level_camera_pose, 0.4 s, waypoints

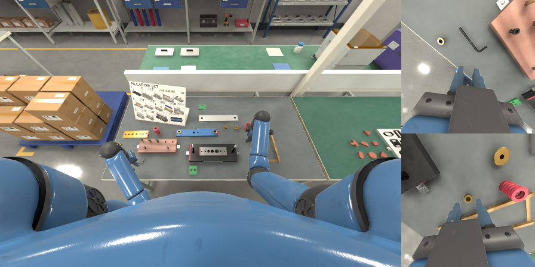R 324 791 424, 0 100 0, 26 0 97, 38. L -381 749 221, 0 100 0, 82 0 57, 23. Base. Head 0 60. Camera 848, 0 87 50, 100 0 0
R581698356500600500526500597038 L405687305500600500582500557023 B500500500 E500500

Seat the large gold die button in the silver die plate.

R581707356
